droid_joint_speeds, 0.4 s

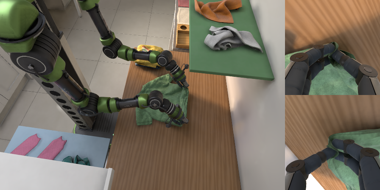R joints -8 4 101 -29 -45 -138, 644 -191 879, 45 0 -89, -83 36 -42, 0, tips 0 -3 141, 12 8 145, -12 7 145. L joints -15 10 95 19 -46 139, 654 55 880, 45 0 -89, 64 -69 33, 0, tips 0 8 146, 12 -5 147, -12 -4 148. Torso joints 626. Base. Camera 478 -573 1766, -7 51 -86, 99 14 0

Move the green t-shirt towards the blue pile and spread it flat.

[0.02, 0.10, -0.37, -0.35, 0.34, 0.44, 1.00, 0.000, 0.000, 0.000, 0.000, 0.000, 0.000, 0.000, 0.000, 0.000, 0.00, 0.11, -0.39, 0.15, 0.39, -0.28, 1.00, 0.000, 0.000, 0.000, 0.000, 0.000, 0.000, 0.000, 0.000, 0.000, 0.000, 0.000, 0.000, 0.000]
